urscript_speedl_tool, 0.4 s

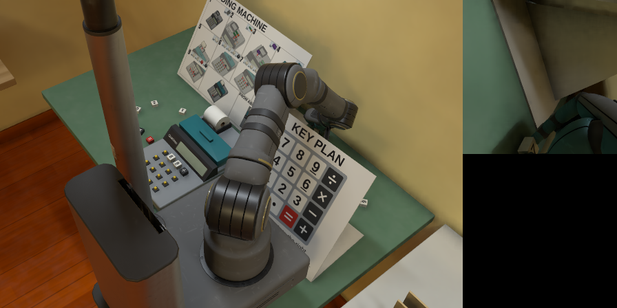R 258 1080 1060, 31 91 29, -69 0 73, 4, tips 13 28 105, 14 54 106, 6 37 58. Base. Camera 1101, 1 75 66, 100 -1 0

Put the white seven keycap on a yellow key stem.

speedl(in_tool([-0.044, -0.032, -0.159, 0.56, -0.01, 1.22]), a=5)
rq_move(255)
set_thumb([0.000, 0.000, 0.000])
set_index([0.000, 0.000, 0.000])
set_middle([0.000, 0.000, -0.007])
set_base([0.000, 0.000, 0.000])
